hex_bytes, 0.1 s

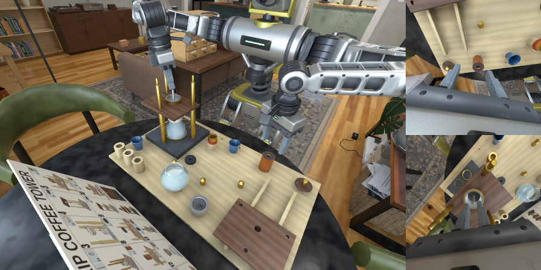R -102 283 615, 16 99 5, 34 -1 -94, 17. L 228 369 418, 8 100 5, -48 0 88, 59. Base. Camera 1296, 2 64 77, 100 -4 0

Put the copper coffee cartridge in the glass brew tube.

80A7DF6FE7D779099DD7779D8378E27D67B46B876F800800800
